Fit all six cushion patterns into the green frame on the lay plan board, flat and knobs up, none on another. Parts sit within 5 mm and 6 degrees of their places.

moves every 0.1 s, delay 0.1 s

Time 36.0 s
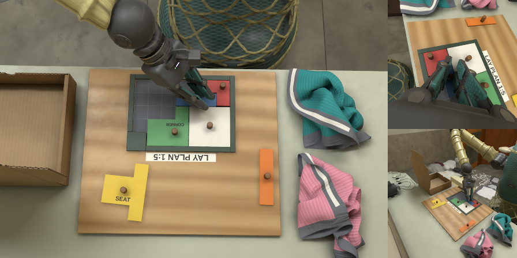C576 R504716321553578467447500415023e379616392

hold
R501496499500501500503
R504484496500502500500
R510475489500503500519
R521477478500507500500
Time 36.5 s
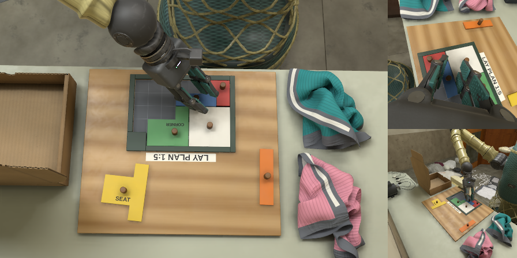C576 R506710319553578466445500416043e381612392

R529486468500510501500
R534493463500512501500
R534497464500512501500
R534499463500512500500
R533500463500512500500
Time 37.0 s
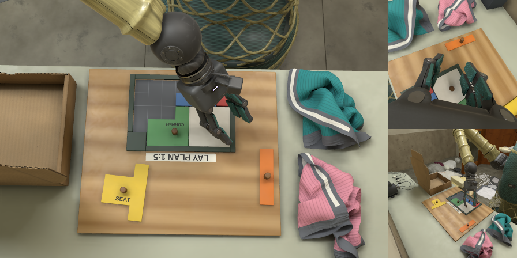C576 R521706302544579458431500428050e403597378

R532500464500512500500
R530500467500511500500
R524501473500509500500
R516503481499506500500
R507502491499503500500
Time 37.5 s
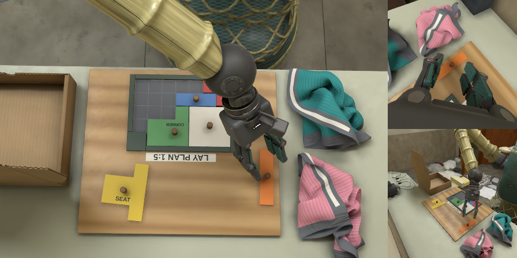C576 R536707285535580451418500442050e425594361

hold
hold
hold
R504511493
R508520487500500500486
